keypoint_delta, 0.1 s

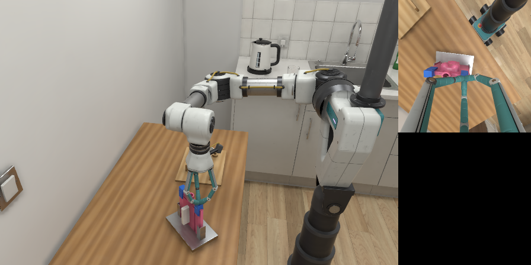R 1 718 746, -1 100 -1, 20 0 -98, 0, tips 0 -7 199, 5 1 198, -5 1 198. Base. Camera 894, 0 52 85, 100 0 0

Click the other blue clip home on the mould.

R500521500495499527506499476t500523490i471484485m529484485 B500500500
